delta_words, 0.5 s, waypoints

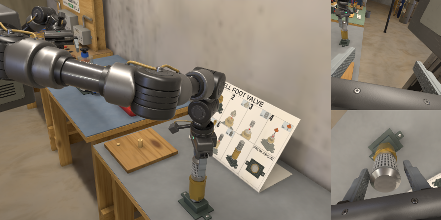R 118 643 810, 0 100 0, -12 0 99, 64. L -402 411 1229, 35 22 -91, -93 -4 -36, 110. Camera 1601, 1 48 88, 100 -2 0

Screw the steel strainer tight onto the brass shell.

R up 15 tipaway 0 open 16 L right 0
